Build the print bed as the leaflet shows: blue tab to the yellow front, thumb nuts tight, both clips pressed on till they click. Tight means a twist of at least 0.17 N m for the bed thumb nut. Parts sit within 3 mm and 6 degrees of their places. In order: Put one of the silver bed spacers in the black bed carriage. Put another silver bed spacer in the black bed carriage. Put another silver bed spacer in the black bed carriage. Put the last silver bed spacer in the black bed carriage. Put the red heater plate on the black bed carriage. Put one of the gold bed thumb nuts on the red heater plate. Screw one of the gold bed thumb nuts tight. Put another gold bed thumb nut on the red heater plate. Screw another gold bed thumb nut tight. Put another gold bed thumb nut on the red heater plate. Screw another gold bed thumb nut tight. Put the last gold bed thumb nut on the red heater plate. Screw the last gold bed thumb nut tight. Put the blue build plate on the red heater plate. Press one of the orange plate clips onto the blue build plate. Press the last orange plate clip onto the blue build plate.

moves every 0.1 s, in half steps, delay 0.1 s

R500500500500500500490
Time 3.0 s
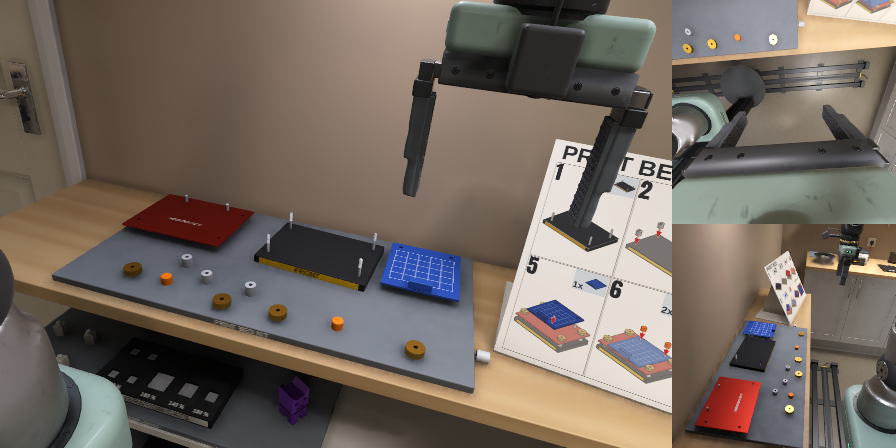C528 R531532323500600500597500474110e442463316

R483508520
R457520551500500500485
R438528572
R437530576500500500489
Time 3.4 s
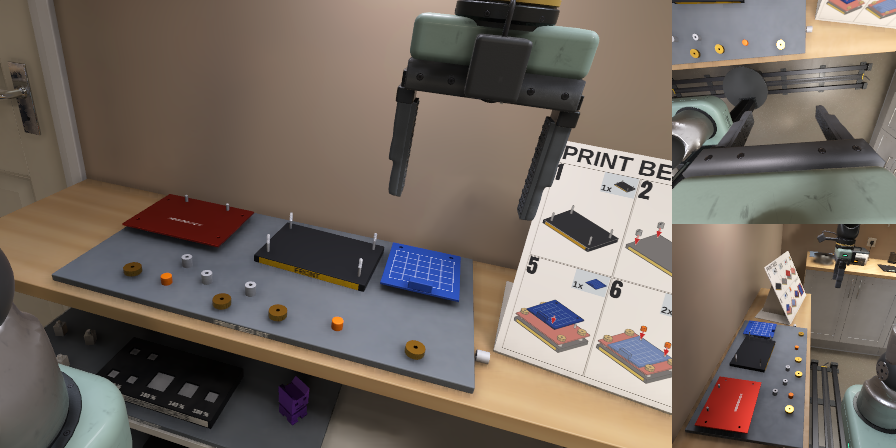C528 R523536332500600500597500474090e435462317

R438530575
R437530576500502500490
R435530575
R438530575501500502490
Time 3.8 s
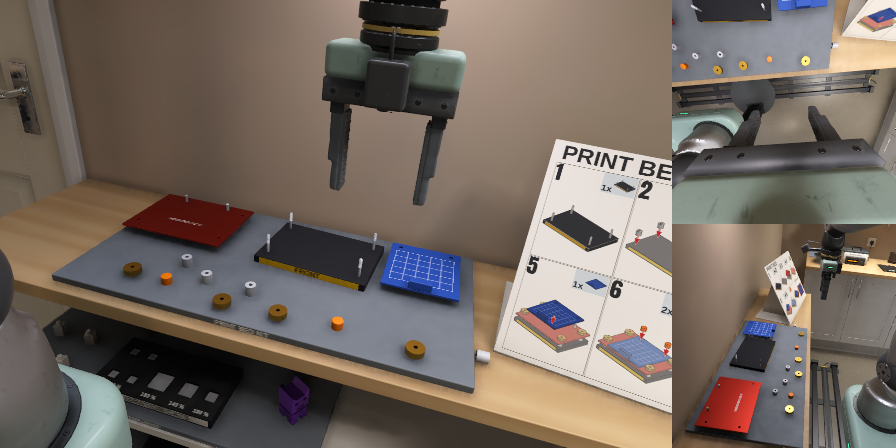C528 R509543349501600499596499473069e427461318

R438528575
R438530575500500500490
R435530575
R437530574501500502492
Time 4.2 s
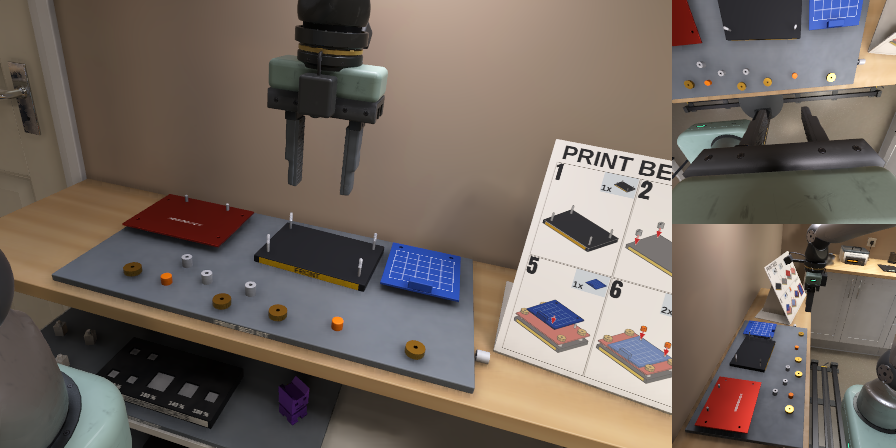C528 R496549366500600499596499473049e424461319

R443528571
R447526564500500500495
R454520554
R463516543
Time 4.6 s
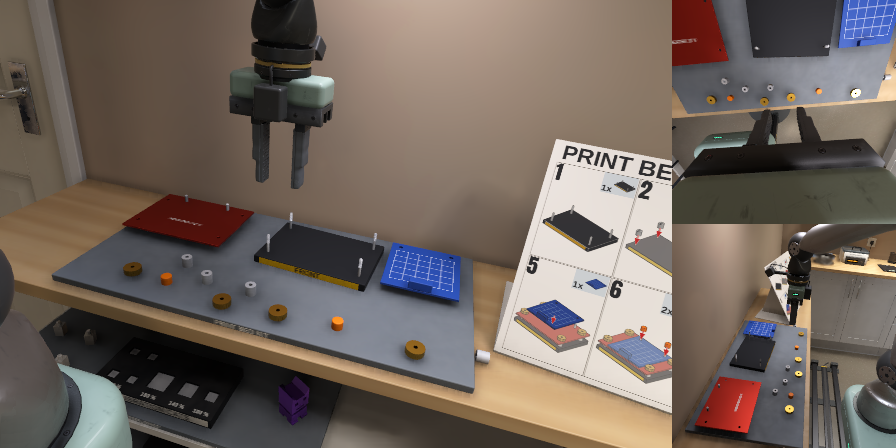C528 R484555380501600499596499473036e426461320

R474512531501502502500
R483508520
R492504509
R500502503500500500497
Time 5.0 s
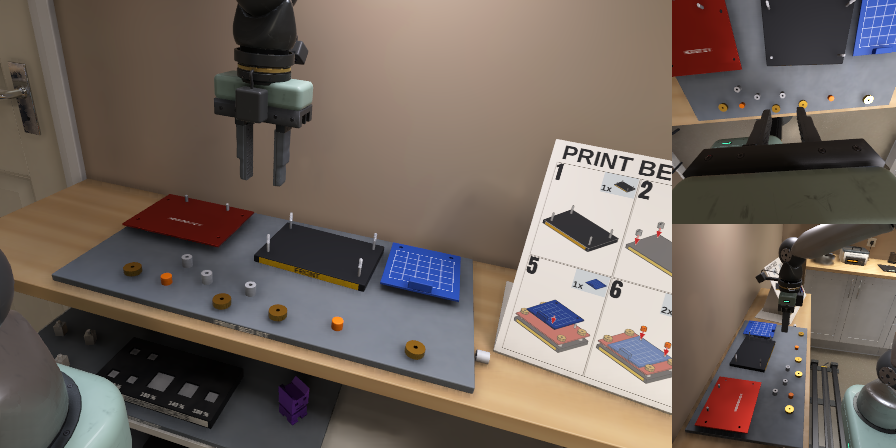C528 R480557385500600500596500473036e427461321

R500500500500500500497
hold
R500500500
hold
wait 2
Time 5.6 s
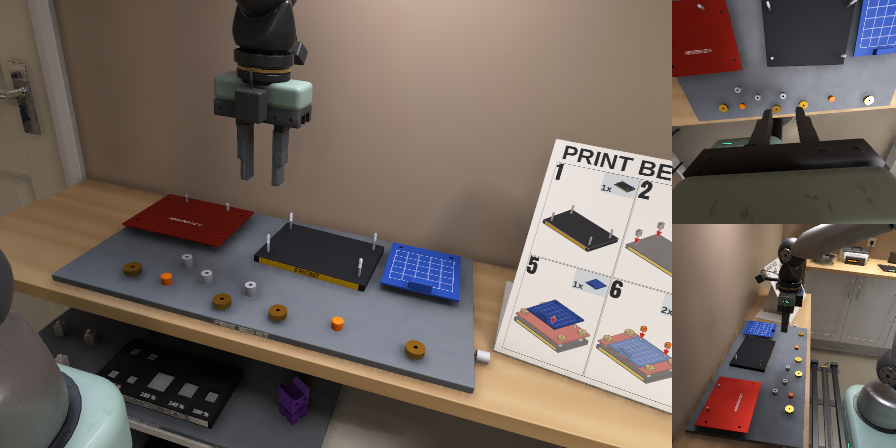C528 R480557385500600500596500473033e427461321

R500506500
R500520500e497518500
R500536500e496536501
R500544500e498544501
R500548500e503542500
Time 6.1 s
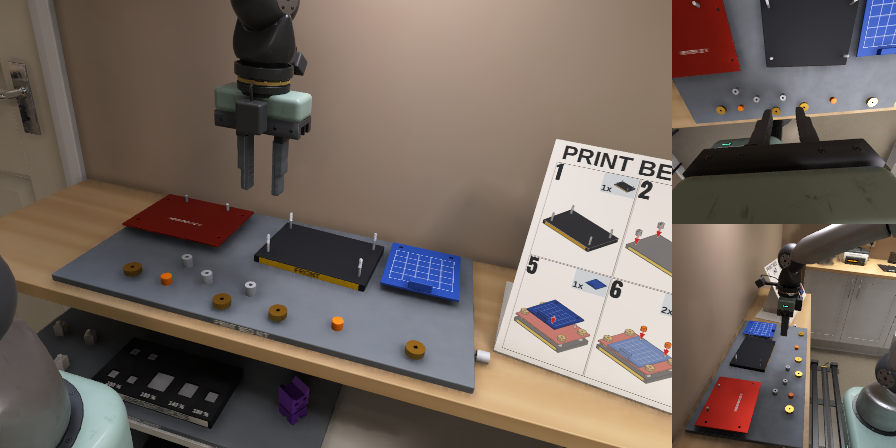C528 R480563385500600500596500473033e427468322

R500548500e503542500
R500536500e496542498
R500518500e492532497
hold
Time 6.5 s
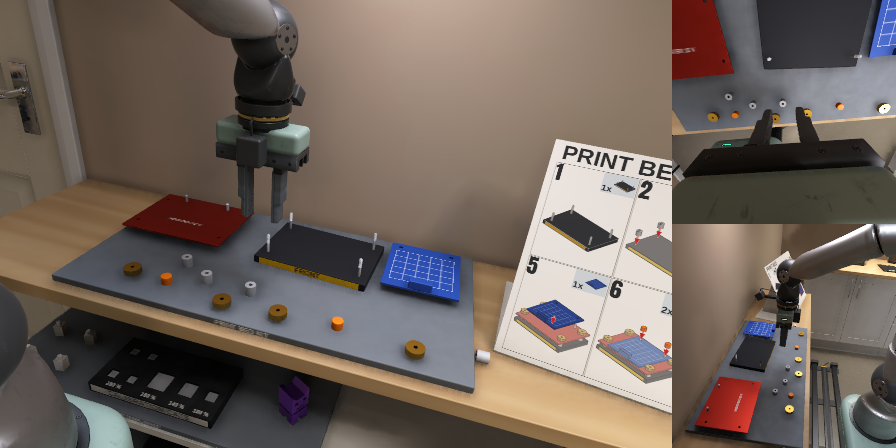C528 R480572385500600500596500473033e427476322

hold
hold
R500502500
hold
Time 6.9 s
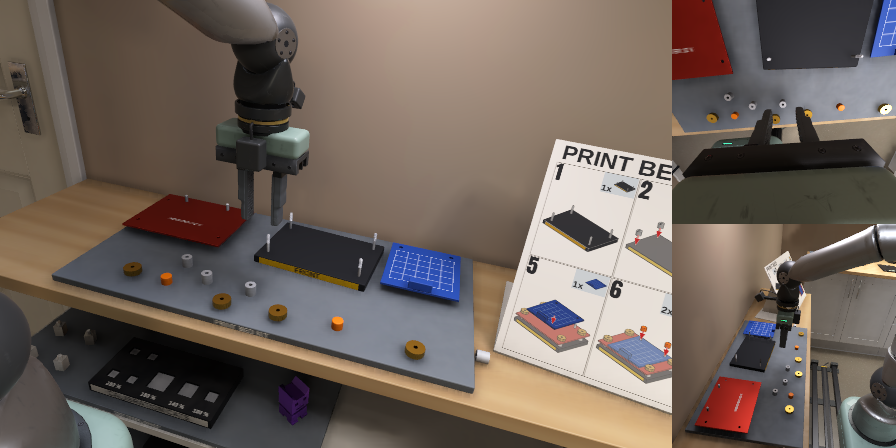C528 R480572385500600500596500473033e427476322

R496520493
R490550479
R489560475500498500500
R492552478
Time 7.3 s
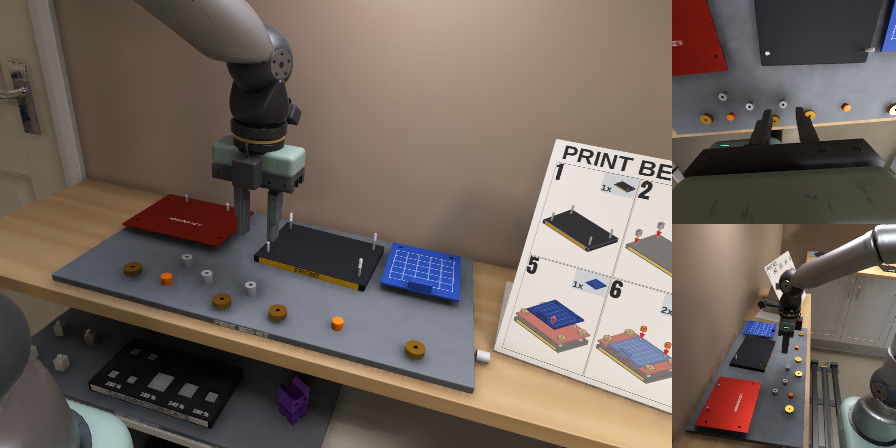C528 R478580381500600500596500473033e428476322

R494536484
R496522490503500500500
R498512494
R499504498500500500500
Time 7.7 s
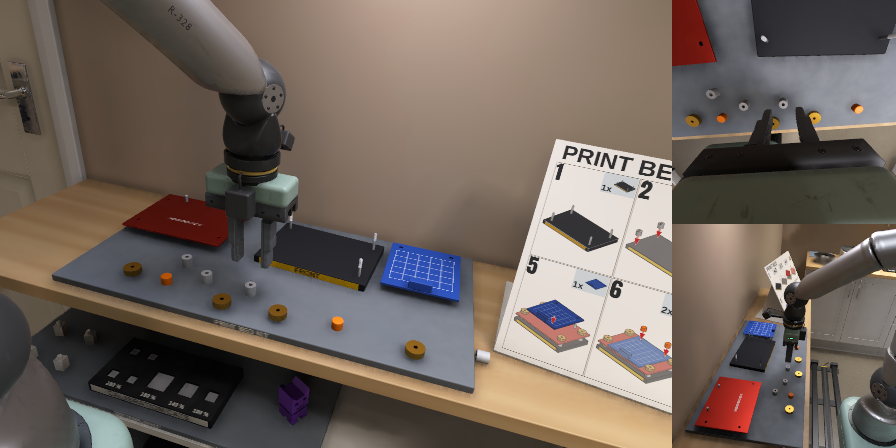C528 R477586379500600501596500473033e428476322

hold
R500500500
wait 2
R500504500
R500522500
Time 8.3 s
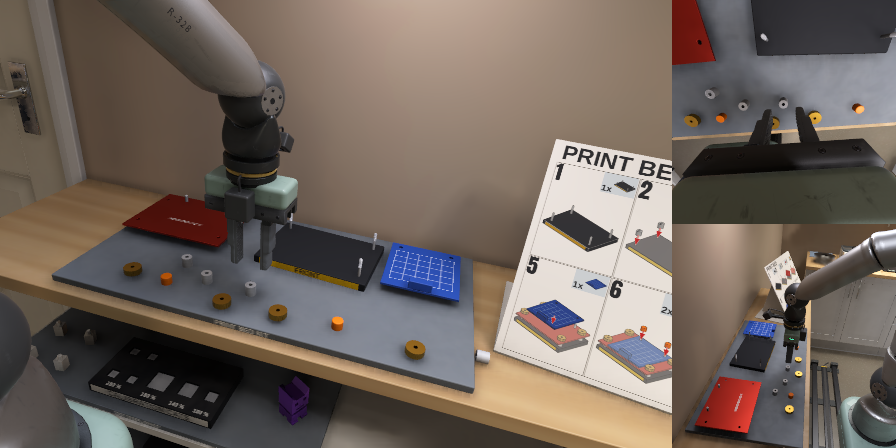C528 R477586379500600500596500473033e429476322

R498542501
R499548498
R499544498
R500532500499500498500
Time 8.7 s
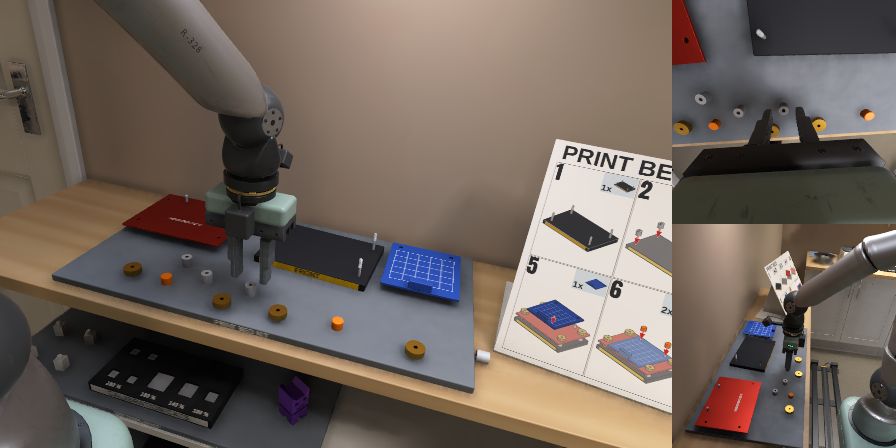C528 R477595379500600500596500473033e436477325

R500520500
R499510498
hold
hold
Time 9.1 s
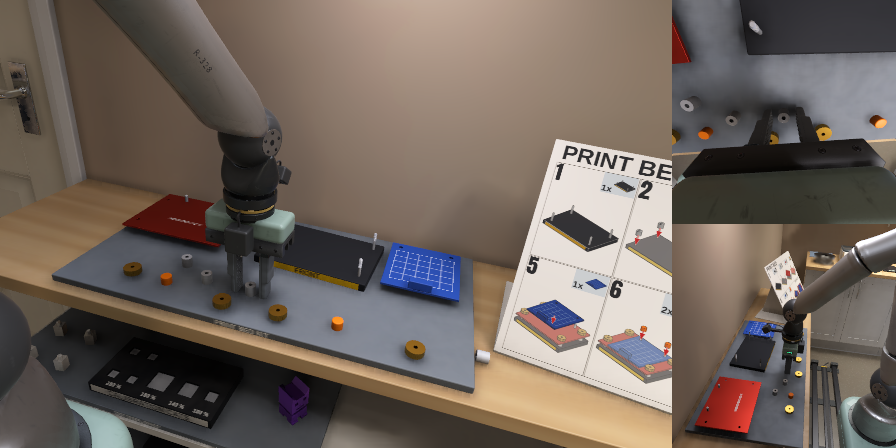C528 R477599379500600500596500473033e438478326

R500500500500500500467
hold
hold
hold
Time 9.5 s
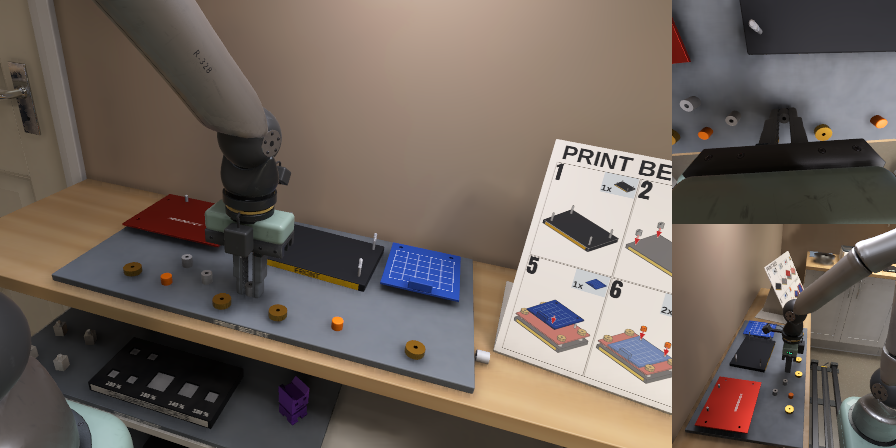C528 R477599379500600500596500473014e438478326

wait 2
R501464502
R501430502
R510420502
R531426508
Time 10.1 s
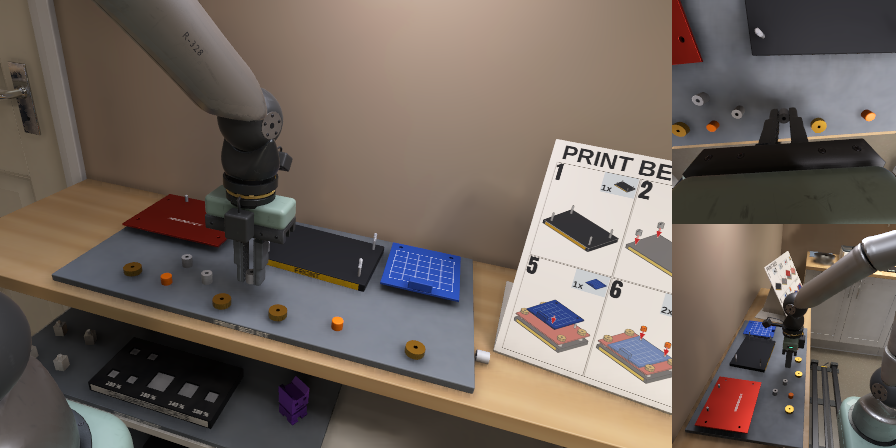C528 R477589379501600500596499474014e430477322

R560448517
R585474521
R602490525
R603496527
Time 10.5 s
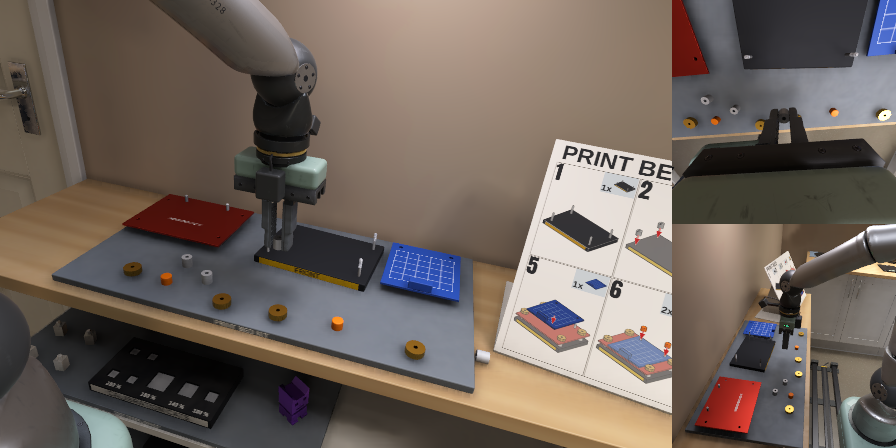C528 R492579383500600500596500474014e440478325

R604498528502502499500
R599500528
R572508522
R541514517
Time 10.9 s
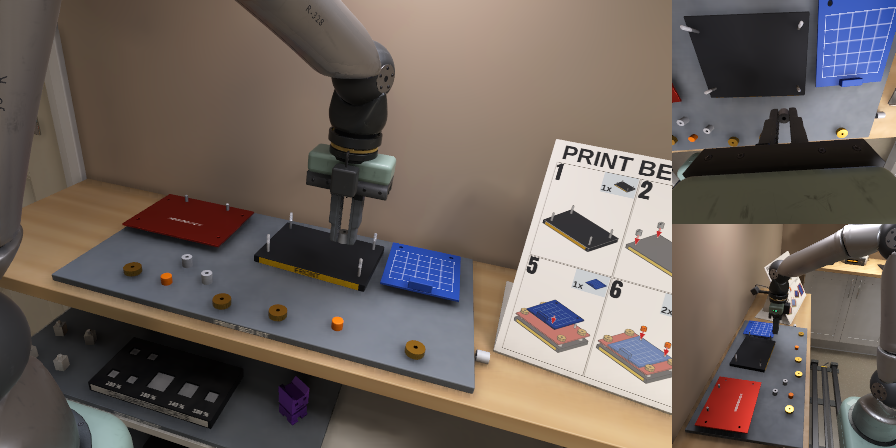C528 R514579388500600500596500472014e457483331

R518512511
R505508506
R500504500
hold
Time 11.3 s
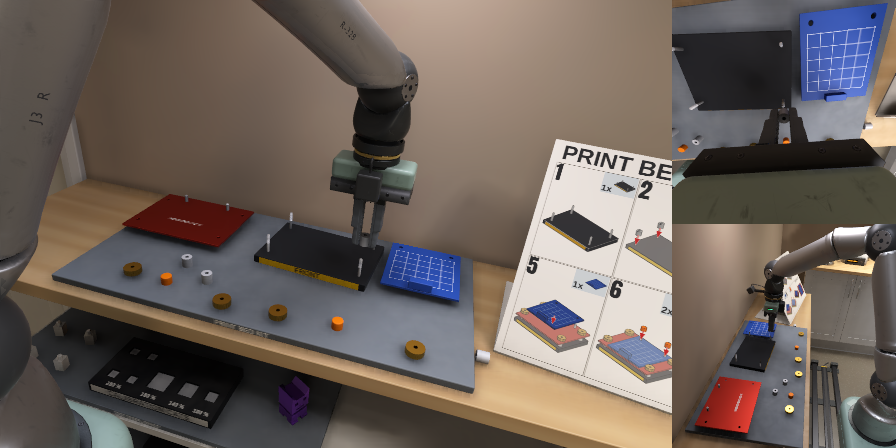C528 R517581390500600500596500473014e460484332

hold
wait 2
R498502501
R498506501
R500510500498498501500
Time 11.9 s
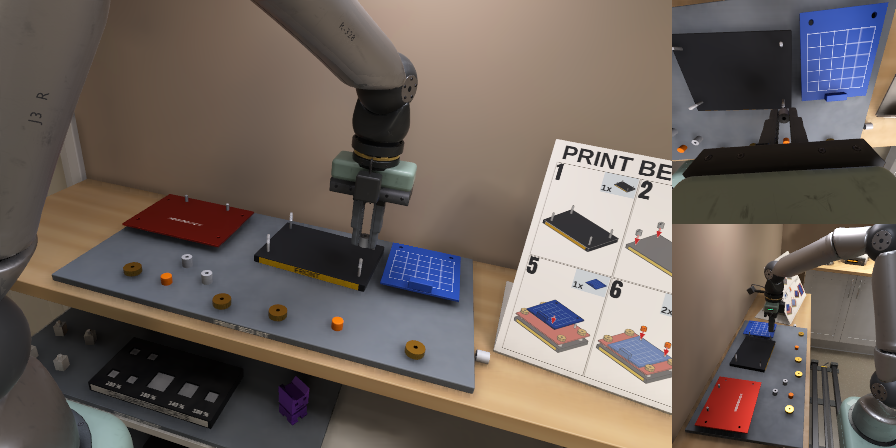C528 R517582390500600500596500473014e460484332

R500512500
R500510500
R499510498
R500510500
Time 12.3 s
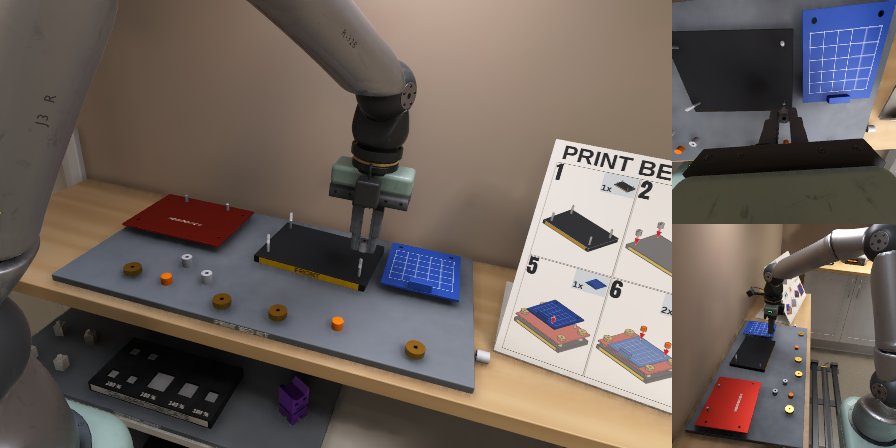C528 R517584390500600500596500474014e461485333

R500512500e509502495
R500510500
R500510500
R498510501
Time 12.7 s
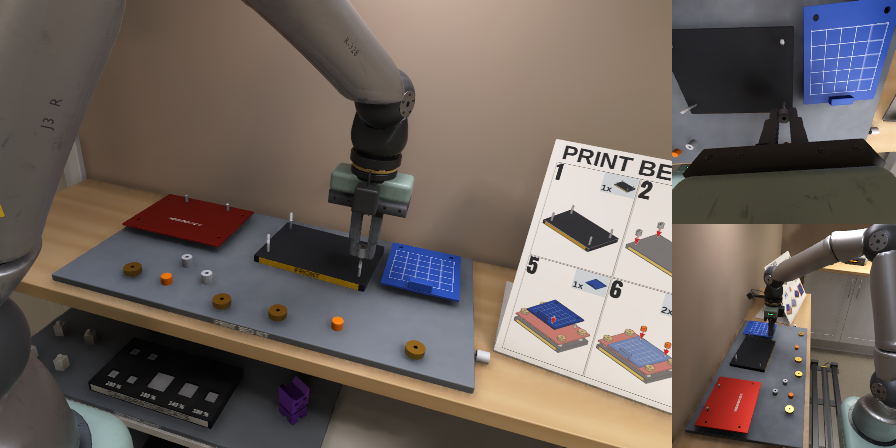C528 R517586390500600500596500473014e463485333

R500510500
R500512500
R500512500
R500510500
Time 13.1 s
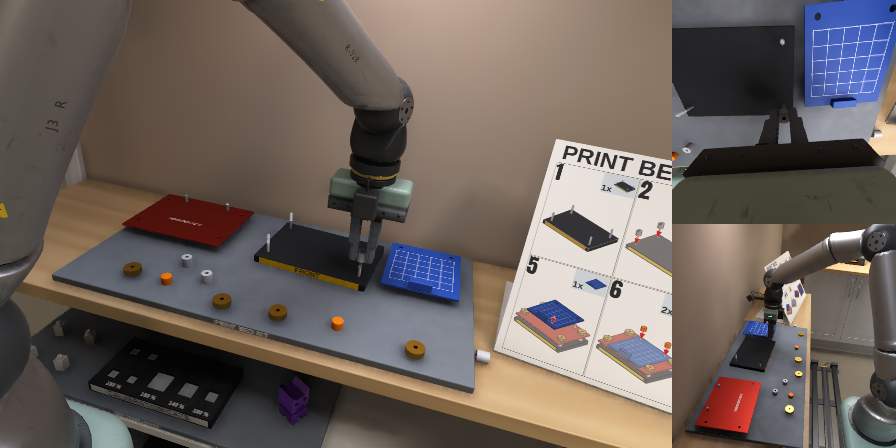C528 R517589390500600500596500473014e464486333

R500510500
R500510500
R500510500
R500510500
